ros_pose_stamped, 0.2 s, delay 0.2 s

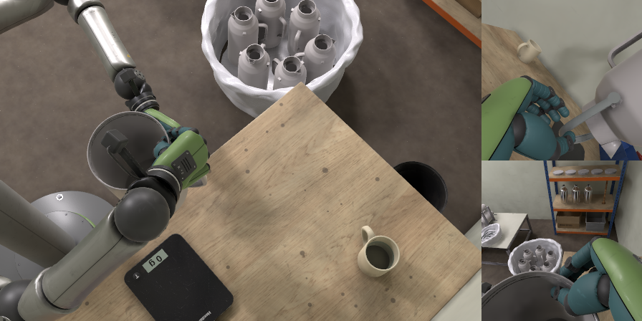R 590 22 1365, -43 48 -76, 74 67 0, 0, tips 15 40 124, 21 51 125, 5 52 125, -12 49 121, -28 49 110. L 532 71 1084, 7 -99 -7, -100 -7 0, 22, tips 16 -31 123, 21 -67 125, 4 -69 125, -12 -70 122, -28 -72 109. Camera 769 -329 2232, -6 35 -93, 99 15 -1
right_pose: {position: {x: 0.5896, y: 0.0217, z: 1.3648}, orientation: {x: -0.384, y: -0.857, z: -0.138, w: 0.315}}
right_gripper: {position: 0.0000}
right_thumb: {thumb_x: 0.0150, thumb_y: 0.0399, thumb_z: 0.1236}
right_index: {index_x: 0.0214, index_y: 0.0507, index_z: 0.1254}
right_middle: {middle_x: 0.0046, middle_y: 0.0517, middle_z: 0.1245}
right_ring: {ring_x: -0.0124, ring_y: 0.0487, ring_z: 0.1214}
right_little: {little_x: -0.0277, little_y: 0.0495, little_z: 0.1096}
left_pose: {position: {x: 0.5321, y: 0.0712, z: 1.0841}, orientation: {x: 0.535, y: -0.498, z: 0.501, w: 0.463}}
left_gripper: {position: 0.0215}
left_thumb: {thumb_x: 0.0159, thumb_y: -0.0313, thumb_z: 0.1229}
left_index: {index_x: 0.0209, index_y: -0.0668, index_z: 0.1245}
left_middle: {middle_x: 0.0042, middle_y: -0.0689, middle_z: 0.1250}
left_ring: {ring_x: -0.0124, ring_y: -0.0701, ring_z: 0.1216}
left_little: {little_x: -0.0277, little_y: -0.0722, little_z: 0.1093}

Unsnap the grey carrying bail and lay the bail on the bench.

right_pose: {position: {x: 0.5893, y: 0.0215, z: 1.3655}, orientation: {x: -0.384, y: -0.857, z: -0.137, w: 0.316}}
right_gripper: {position: 0.0005}
right_thumb: {thumb_x: 0.0225, thumb_y: 0.0838, thumb_z: 0.0946}
right_index: {index_x: 0.0187, index_y: 0.0234, index_z: 0.1093}
right_middle: {middle_x: 0.0050, middle_y: 0.0406, middle_z: 0.1185}
right_ring: {ring_x: -0.0110, ring_y: 0.0418, ring_z: 0.1177}
left_pose: {position: {x: 0.5341, y: 0.0455, z: 1.0821}, orientation: {x: 0.541, y: -0.498, z: 0.495, w: 0.463}}
left_gripper: {position: 0.0305}
left_thumb: {thumb_x: 0.0147, thumb_y: -0.0243, thumb_z: 0.1241}
left_index: {index_x: 0.0209, index_y: -0.0691, index_z: 0.1255}
left_middle: {middle_x: 0.0041, middle_y: -0.0698, middle_z: 0.1255}
left_little: {little_x: -0.0275, little_y: -0.0729, little_z: 0.1093}
